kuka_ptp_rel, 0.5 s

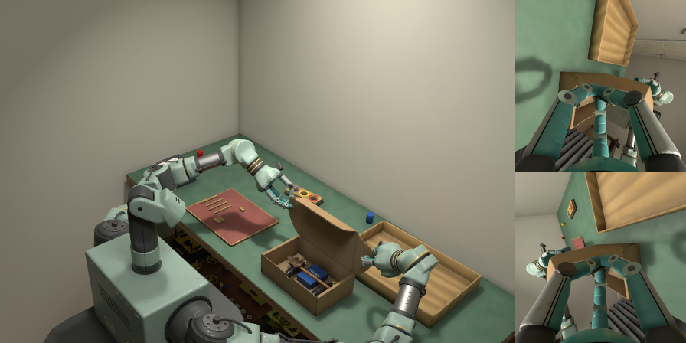R joints 72 41 -46 75 -102 89 -39, 639 -183 974, 28 77 -58, -64 -29 -71, 3, tips 0 -7 147, 8 3 148, -11 6 147. L joints 81 44 -65 76 -86 75 -36, 641 160 975, 27 -77 -57, 64 -30 71, 1, tips 0 5 146, 7 -4 147, -10 -6 146. Torso joints 252. Base. Camera -423 -902 2016, 56 65 -52, 77 -64 2

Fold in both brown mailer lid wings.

R: PTP_REL {A1 0.04, A2 -0.08, A3 -0.02, A4 -0.04, A5 -0.04, A6 -0.02, A7 0.03}
R: GRIP(38.1)
R: SET_thumb({thumb_x 0.0, thumb_y 23.7, thumb_z -18.2})
R: SET_index({index_x -27.4, index_y -15.7, index_z -30.0})
R: SET_middle({middle_x 26.8, middle_y -15.4, middle_z -28.0})
L: PTP_REL {A1 0.00, A2 0.02, A3 0.00, A4 0.05, A5 0.00, A6 -0.02, A7 0.03}
L: GRIP(39.3)
L: SET_thumb({thumb_x 0.0, thumb_y -12.6, thumb_z -11.4})
L: SET_index({index_x -14.4, index_y 8.8, index_z -19.4})
L: SET_middle({middle_x 13.6, middle_y 8.3, middle_z -17.6})
